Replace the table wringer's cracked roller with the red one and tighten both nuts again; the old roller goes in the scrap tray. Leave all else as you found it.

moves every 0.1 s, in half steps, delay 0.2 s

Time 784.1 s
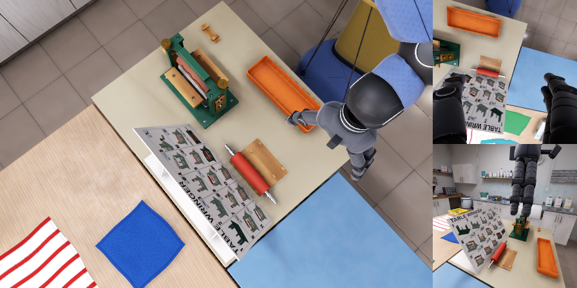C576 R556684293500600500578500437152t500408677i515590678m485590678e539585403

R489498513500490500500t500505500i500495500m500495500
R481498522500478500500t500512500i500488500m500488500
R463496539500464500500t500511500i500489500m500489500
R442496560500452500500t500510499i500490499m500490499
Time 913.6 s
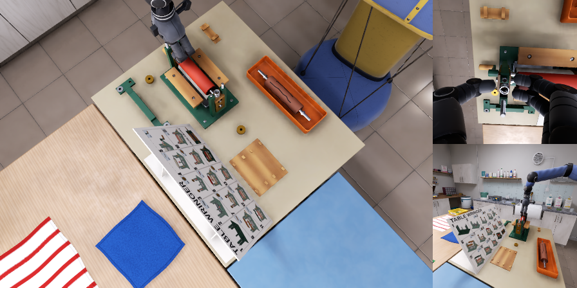C576 R461740385500600500564500423033t500471659i515526660m485526660e480626489

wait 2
R504496499
R504490499
R504478499
R504456501
R504438501
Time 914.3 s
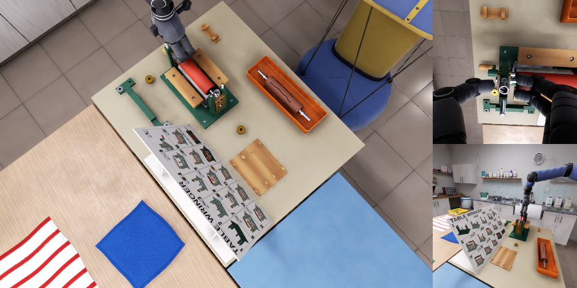C576 R461740385500600500564500423036t500470659i515529661m485528660e480626489

R502428501e513472501
R502432499e514470498
R504450499
R504470499
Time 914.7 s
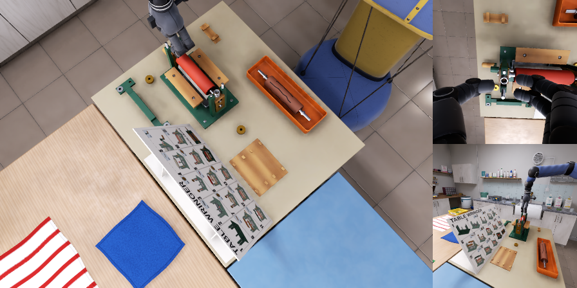C576 R461729385500600500564500423036t500470659i515529660m485528660e482621490

R502484499
hold
hold
hold
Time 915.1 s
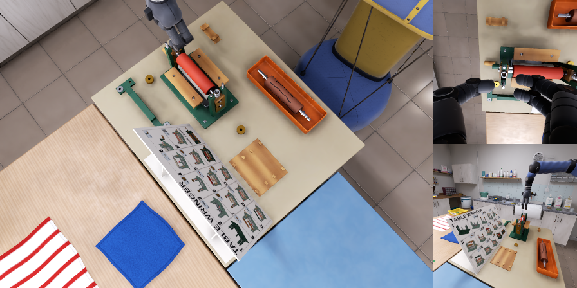C576 R461721385500600500564500423036t500470659i515529660m485528660e484618490

Rt500497503i500503503m500503503
Rt500483513i500517513m500518513
Rt500466519i500540519m500540519
Rt500449514i500550514m500550514
Ri500542503m500542503
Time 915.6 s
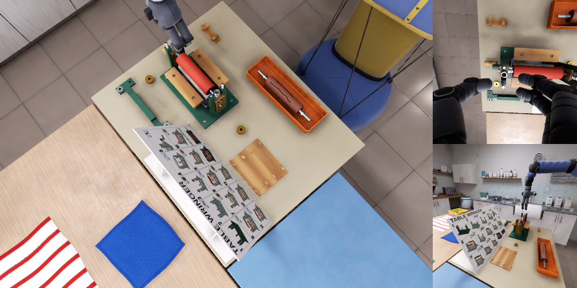C576 R461721385500600500564500423058t500459669i515540670m485540670e484618490

Rt500475498i500522498m500523498
Rt500489497i500509498m500510498
hold
Rt500499499i500499500m500499500
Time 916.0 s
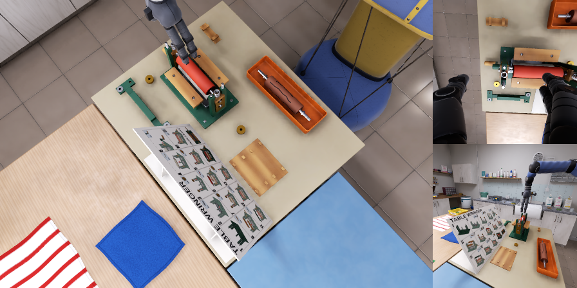C576 R461721385500600500564500423152t500412678i515588678m485589678e484618490

R502488501500498500500t500509500i500490500m500490500
R502476499500492500500t500512500i500488500m500488500
R492468486500480500500t500511500i500489500m500489500
R476466467500468500500t500508499i500489499m500489499
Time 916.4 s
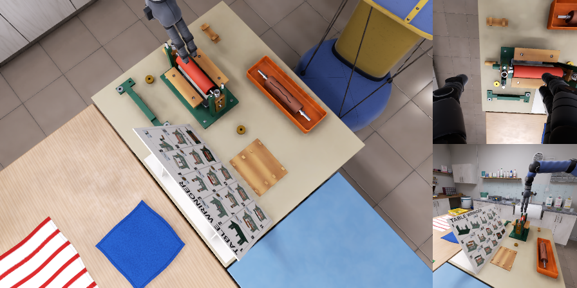C576 R461721385500600500564500423152t500412677i515586679m485586679e484617490

R464484452501458502500t500506500i500489500m500489500e506482440
R458508445501454502500t500506500i500489500m500489500e503490431
R455524444500452500500t500507500i500488500m500488500e498502428
R455528444498450501500t500507500i500489500m500488500e496510428
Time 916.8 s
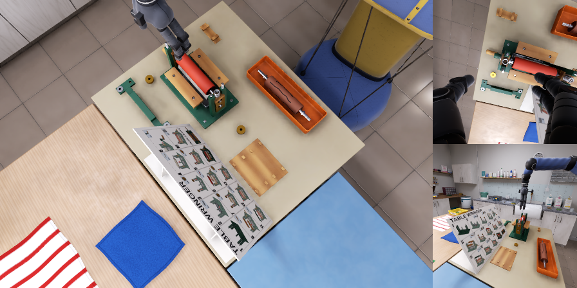C576 R456716379500600500579500439123t500425677i515570678m485571678e486614483

R454530447499450502500t500508500i500489500m500488500e498512428
R456530448499452502500t500508500i500488500m500488500e499514423
R458530445499452502500t500509500i500488500m500488500
R455530444499452502500t500509500i500488500m500488500e493536423
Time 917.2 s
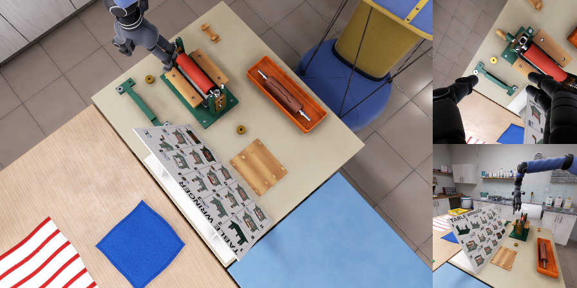C576 R444723366501600500597499475097t500435677i515555678m485555678e486614467

R458538447499450502500t500510500i500488500m500488500e489548430
R462548453498450501500t500509500i500488500m500488500e490550434
R469558465498452501500t500510500i500488500m500488500e485558448
R480566474499452502500t500511500i500495500m500495500e481564464
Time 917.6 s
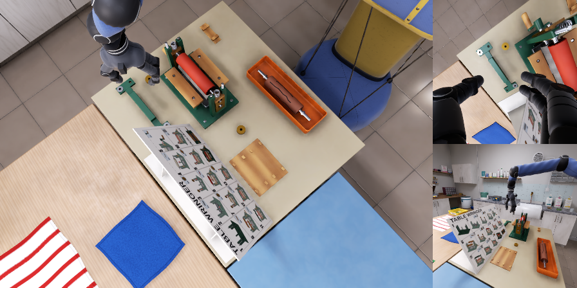C576 R436729355501600501600499506074t500445677i515542678m485542678e486619451

R490572486499452502500t500512500i500494500m500495500e478568479
R498576494499452502500t500512500m500496500e477566492
R502576499499458502500t500512500e477568498
R502576501498466501500t500503499i500496499m500496499
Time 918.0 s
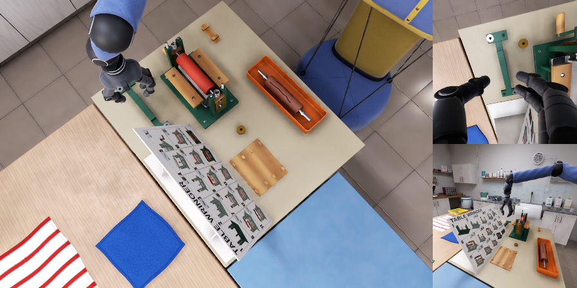C576 R430745349501600501589499545048t500460677i515531678m485531678e483630443

R502562501498476501500t500504500i500499500m500499500e484552496
R504542501t500503500e485550498
R504522501i500501500e487542499
hold
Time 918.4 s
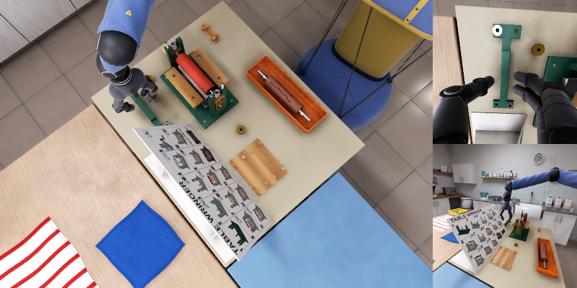C576 R430760349500600500577500564037t500468677i515528678m485528678e479641443

hold
hold
hold
hold
R502514499500498500500
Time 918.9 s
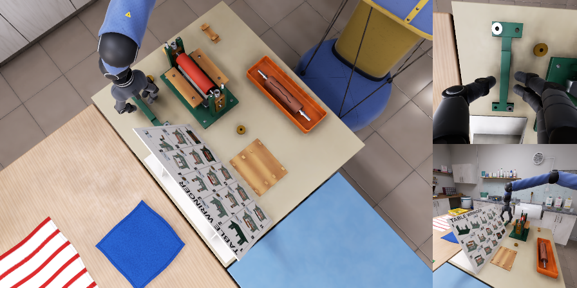C576 R430762349500600500577500564035t500470677i515528678m485528678e478645444

R502530499
R504538501
R504534501
R504520501
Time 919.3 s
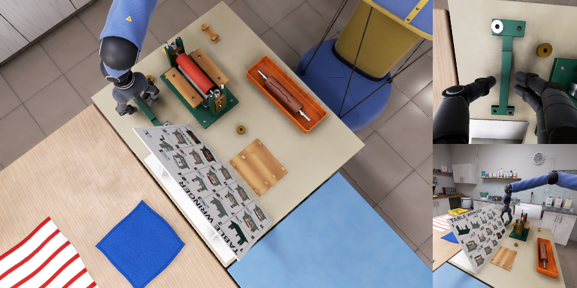C576 R430766349500600500577500564035t500470677i515528678m485528678e477647443

hold
hold
Rt500504500i500496500m500496500
Rt500505500i500495500m500495500
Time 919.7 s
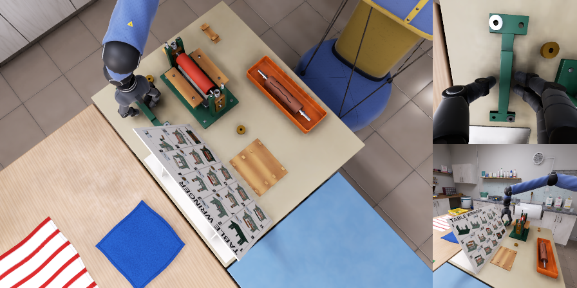C576 R430771349500600500577500564035t500470677i515528678m485528678e477650443

Rt500505500m500495500
Rt500505500i500495500m500495500
Rt500505500i500495500m500495500
Rt500505500i500495500m500495500
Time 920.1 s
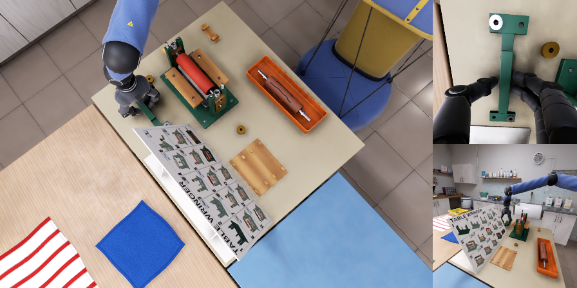C576 R430771349500600500577500564026t500475677i515524678m485523678e477650443

Rt500505500i500495500m500495500
Rt500506498i500496499m500496499
Rt500516493i500489495m500488495
Rt500526487i500481491m500480491
Rt500527486i500479491m500478490
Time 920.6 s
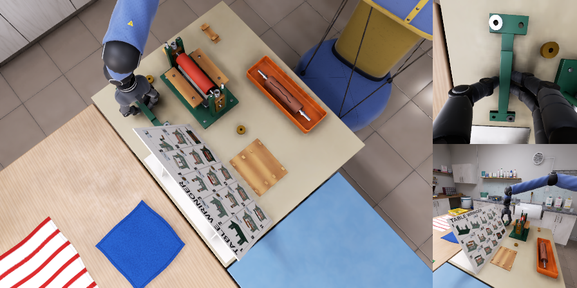C576 R430771349500600500577500564018t500479677i515520678m485520679e477650443

Rt500527486i500478491m500478490
Rt500527487m500478491
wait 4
R503494503
hold
hold
hold
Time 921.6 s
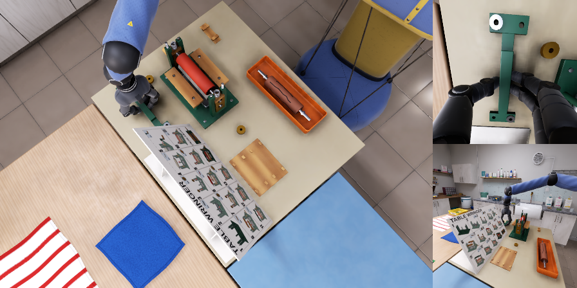C576 R430771349500600500576500564015t500481676i515519677m485519678e477650443

R502490499
R502484499
R504472499
R504458501
R504440501
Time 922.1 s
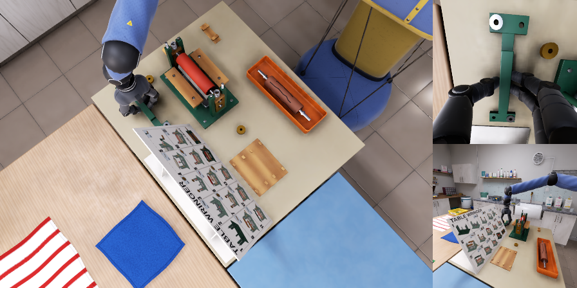C576 R430770349500600500577500564015t500481676i515519677m485519678e477649443

R502418501
R502396499e514456492
R502378499e518448491
R504366499e523442487
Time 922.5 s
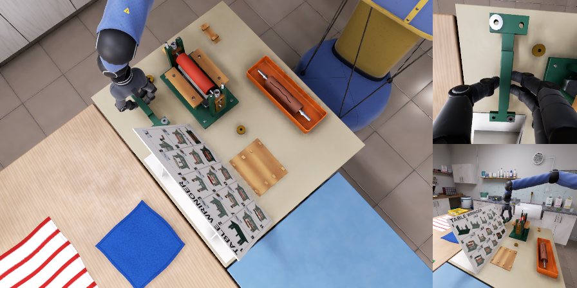C576 R430760349500600500577500564015t500481676i515519677m485519678e478644445

R508362500e525440487
R527366507e525438499
R552378516e520442519
R587412529e509456547
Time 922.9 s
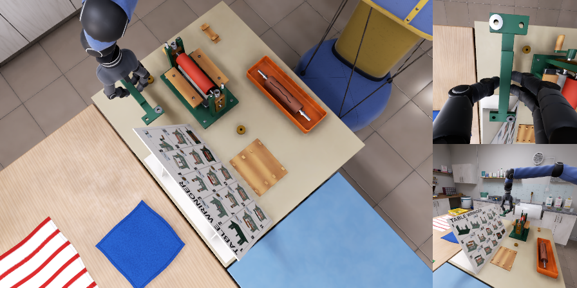C576 R431731349500600499577501564015t500481676i515519677m485519678e482631446

R615444538e501472564
R628468543e498482567
R628474543e501484562
R622480541e512464551
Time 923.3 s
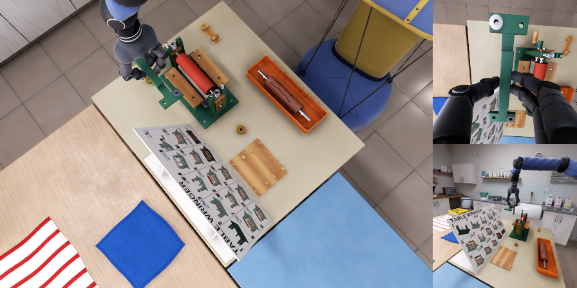C576 R450715356499600499577501564015t500481676i515519678m485519678e484620458

R610488536e525448537
R582508525e517466522
R552528516e499500511
R525534508e490518501
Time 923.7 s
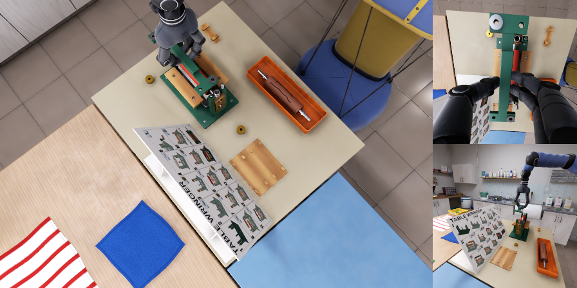C576 R473713364499600499576501564015t500481676i515519678m485519678e487612471

R509524504e491518498
R504508501e495510497
hold
hold
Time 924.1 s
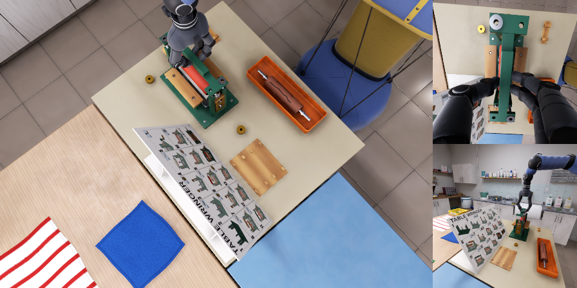C576 R477720365500600500577500564015t500481676i515519678m485519678e486612472

hold
hold
R502498499
R502500499
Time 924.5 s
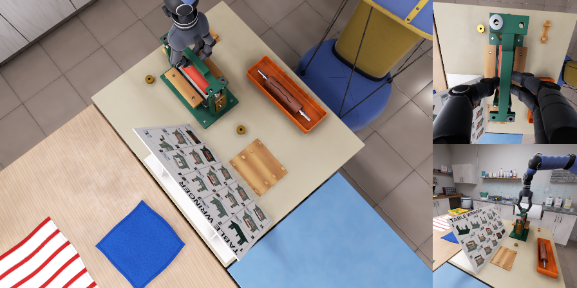C576 R478719365500600500577500564015t500481676i515519678m485519678e486612472

R504502499
R504504501
R502502501
R500498500m500477490
